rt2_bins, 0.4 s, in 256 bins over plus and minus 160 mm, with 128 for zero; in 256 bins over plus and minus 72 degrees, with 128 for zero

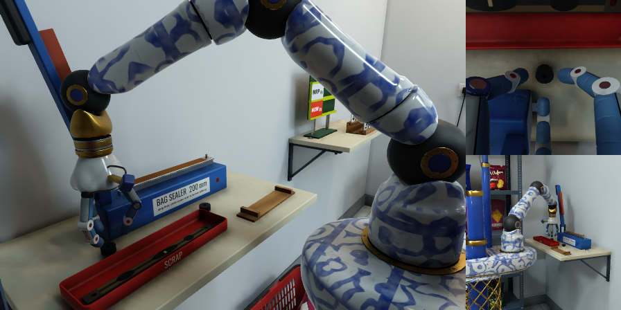R 503 320 899, -1 0 -100, 48 88 0, 42, tips 0 -29 147, 25 14 147, -25 14 147. Base. Camera -2 558 1194, 61 -74 -29, -77 -64 -1

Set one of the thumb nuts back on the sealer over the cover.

0 128 128 110 128 128 128 180 128 128 128 128 128 128 128 128 128 128 128 128
